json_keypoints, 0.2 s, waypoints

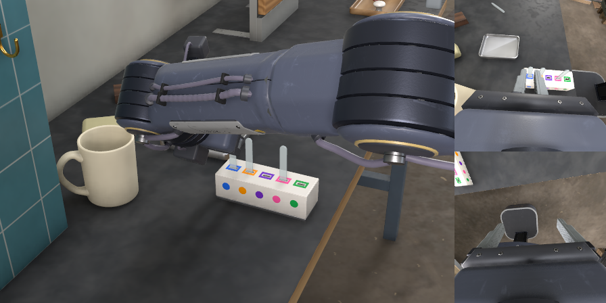R 411 -172 257, 0 0 -100, 0 -100 0, 110. L 625 114 96, 1 -77 -64, -100 -1 0, 15. Camera 255 809 552, 40 -76 -51, -89 -46 -3
{"right": {"points": [411.0, -172.4, 377.1, 410.7, -107.4, 257.1, 410.8, -237.4, 257.1]}, "left": {"points": [624.0, 206.4, 173.2, 607.3, 114.3, 96.1, 642.6, 114.7, 96.1]}}

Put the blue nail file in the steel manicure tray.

{"right": {"points": [410.8, -172.3, 377.2, 410.7, -107.3, 257.2, 410.7, -237.3, 257.2]}, "left": {"points": [623.2, 198.1, 166.6, 606.7, 106.0, 89.3, 642.0, 106.4, 89.4]}}
